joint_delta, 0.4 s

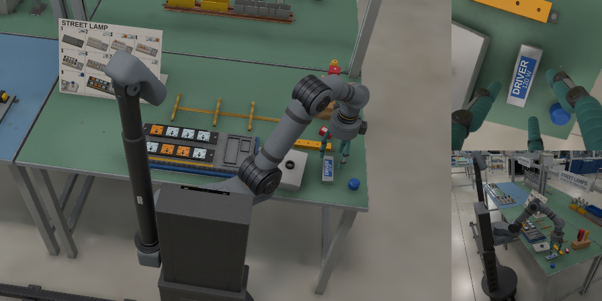R joints 53 -8 27 100 -17 63 60, 416 -380 96, -1 1 -100, 86 -51 -1, 72. Torso joints 687. Base. Camera -782 -119 1453, 65 7 -76, 15 -99 3

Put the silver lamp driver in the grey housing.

R496506542544532390523500 B500500500
